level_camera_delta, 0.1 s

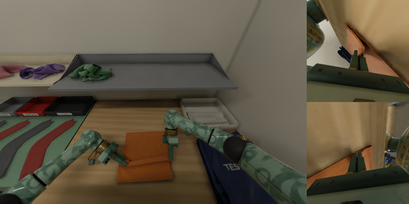R 92 577 229, -2 77 -64, 7 -64 -77, 3. L -147 575 201, 78 52 -33, -3 57 82, 3. Base. Head 0 40. Camera 610, 0 64 76, 100 0 0

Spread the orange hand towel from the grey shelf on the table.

R501501499499500500515 L500499500499500500517 B500500500
